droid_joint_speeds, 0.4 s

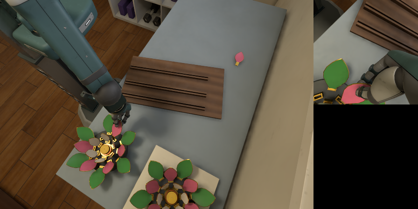R joints 21 39 112 30 -106, 460 -195 107, -5 -60 -80, 7 80 -60, 0, tips 15 40 124, 21 54 125, 4 54 125. Torso joints 686. Base. Camera 701 -266 710, -21 32 -92, 89 46 -4

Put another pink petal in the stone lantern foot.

[0.01, 0.02, -0.01, -0.01, -0.01, 1.00, -0.003, -0.001, 0.002, 0.000, 0.000, 0.000, 0.000, 0.000, 0.000, 0.000, 0.000, 0.000, 0.000]
